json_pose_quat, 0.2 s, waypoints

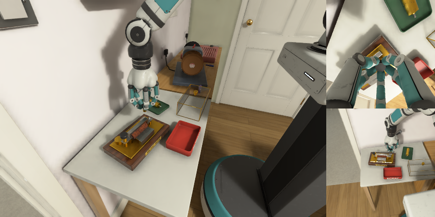R 638 158 112, 0 0 -100, -92 39 0, 18, tips 0 -18 146, 17 -5 147, 10 13 146, -9 14 146, -16 -5 146. Camera 446 606 443, 20 -78 -59, -96 -27 2
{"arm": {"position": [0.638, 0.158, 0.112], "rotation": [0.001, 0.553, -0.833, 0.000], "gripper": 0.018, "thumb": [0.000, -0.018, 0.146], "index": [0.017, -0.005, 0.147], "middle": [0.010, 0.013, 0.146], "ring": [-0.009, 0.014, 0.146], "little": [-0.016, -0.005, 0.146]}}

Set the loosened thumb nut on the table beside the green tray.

{"arm": {"position": [0.652, 0.148, 0.107], "rotation": [0.000, 0.396, -0.918, 0.004], "gripper": 0.003, "thumb": [0.001, -0.008, 0.141], "index": [0.003, 0.000, 0.140], "middle": [0.003, 0.005, 0.141], "ring": [0.002, -0.001, 0.136], "little": [-0.006, -0.001, 0.140]}}
